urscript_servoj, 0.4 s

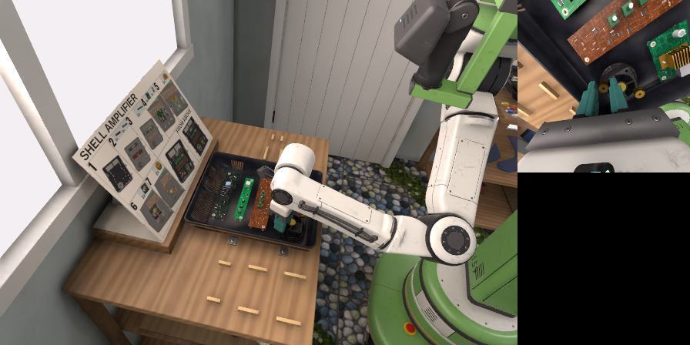R joints -103 55 87 106 -57 -101 -167, 629 276 54, 1 -1 -100, -21 -98 1, 24. Torso joints 422. Base. Camera 548 789 778, 21 -66 -72, -93 -37 7
servoj([-1.7895, 0.9584, 1.5142, 1.8524, -0.9962, -1.7691, -2.9105])
rq_move(191)
set_torso([0.422])
set_base([0.000, 0.000, 0.0000])

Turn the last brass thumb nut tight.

servoj([-1.7919, 0.9578, 1.5166, 1.8554, -0.9956, -1.7688, -2.9100])
rq_move(234)
set_base([0.000, 0.000, 0.0001])
